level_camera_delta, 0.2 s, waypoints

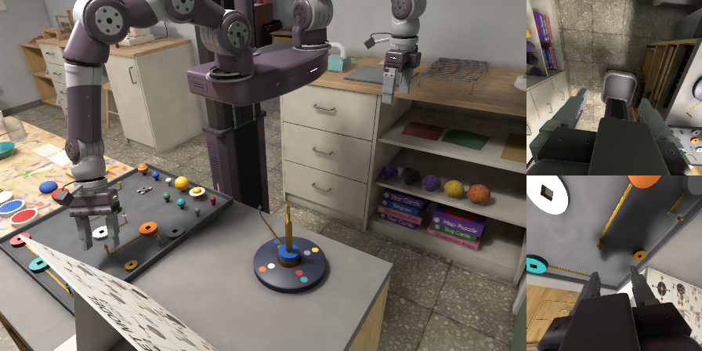R -410 542 634, 2 94 -34, 100 -1 2, 54. L 352 338 970, 0 100 0, -67 0 -74, 94. Base. Camera 621, -3 51 86, 100 6 0

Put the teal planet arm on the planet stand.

R430500506501538501500 L500500500 B500500500
